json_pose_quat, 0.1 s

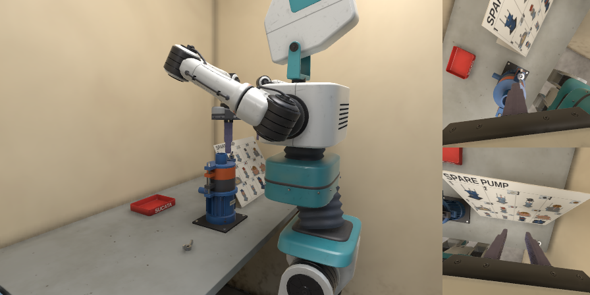R 352 -385 290, 0 0 -100, 0 -100 0, 50. L 349 -54 273, 1 0 -100, -83 -56 0, 0. Base. Camera -190 880 457, 51 -84 -16, -85 -52 1
{"right": {"position": [0.352, -0.385, 0.290], "rotation": [0.000, -1.000, 0.000, -0.001], "gripper": 0.050}, "left": {"position": [0.349, -0.054, 0.273], "rotation": [0.001, 0.882, -0.471, 0.003], "gripper": 0.000}, "base": [0.000, 0.000, 0.000]}

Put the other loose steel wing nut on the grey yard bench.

{"right": {"position": [0.352, -0.385, 0.289], "rotation": [-0.001, -1.000, 0.000, -0.001]}, "left": {"position": [0.350, -0.074, 0.279], "rotation": [-0.002, 0.882, -0.471, 0.001], "gripper": 0.040}}
